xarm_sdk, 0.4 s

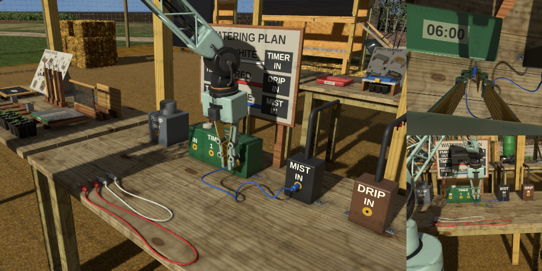R 334 -937 70, 9 -12 -99, -79 -61 0, 13. Base. Camera -683 -699 538, 93 -14 -34, -14 -99 1
arm.set_servo_cartesian([334.2, -936.9, 70.1, 180.0, -8.5, -52.5])
arm.set_gripper_position(65)
base.move(0.0, 0.0, 0.0)

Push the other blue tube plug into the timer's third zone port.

arm.set_servo_cartesian([340.5, -945.1, 69.9, 179.9, -8.9, -52.5])
arm.set_gripper_position(0)
